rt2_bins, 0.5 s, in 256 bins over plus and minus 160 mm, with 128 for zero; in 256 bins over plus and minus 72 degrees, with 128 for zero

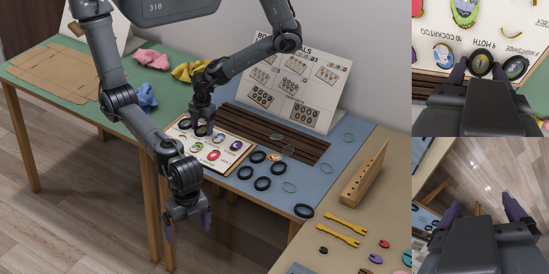R 537 -183 247, 0 0 -100, 0 -100 0, 94. L -92 151 27, 0 1 -100, -87 -50 0, 60. Base. Camera 1437 -554 1361, -70 33 -63, 43 90 0

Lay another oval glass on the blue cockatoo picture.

0 128 128 128 128 128 128 0 136 141 147 128 128 125 92 128 128 128
